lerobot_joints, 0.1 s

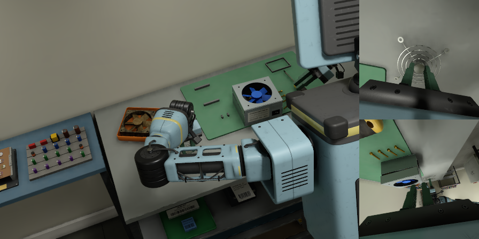R joints 91 44 -76 106 106 -48 -39, 481 -41 155, 2 80 -60, -100 3 0, 15. L joints 101 75 -95 108 -98 75 -142, 425 424 41, 0 0 -100, -6 100 0, 26. Torso joints 441. Base. Camera -572 575 1235, 69 -10 -71, -26 -96 -13
{"right_j1.pos": 91.2, "right_j2.pos": 43.7, "right_j3.pos": -75.6, "right_j4.pos": 106.4, "right_j5.pos": 105.6, "right_j6.pos": -47.9, "right_j7.pos": -39.1, "right_grip.pos": 14, "left_j1.pos": 100.9, "left_j2.pos": 75.4, "left_j3.pos": -94.9, "left_j4.pos": 108.4, "left_j5.pos": -98.1, "left_j6.pos": 75.4, "left_j7.pos": -142.3, "left_grip.pos": 23, "t1.pos": 440.6, "forward.pos": 0.0, "left.pos": 0.0, "turn_left.pos": 0.0}

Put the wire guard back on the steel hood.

{"right_j1.pos": 91.2, "right_j2.pos": 43.7, "right_j3.pos": -75.5, "right_j4.pos": 106.4, "right_j5.pos": 105.7, "right_j6.pos": -47.9, "right_j7.pos": -39.1, "right_grip.pos": 14, "left_j1.pos": 105.8, "left_j2.pos": 70.8, "left_j3.pos": -95.5, "left_j4.pos": 109.7, "left_j5.pos": -96.2, "left_j6.pos": 79.3, "left_j7.pos": -137.4, "left_grip.pos": 16, "t1.pos": 440.2, "forward.pos": -0.1, "left.pos": 0.1, "turn_left.pos": 0.0}
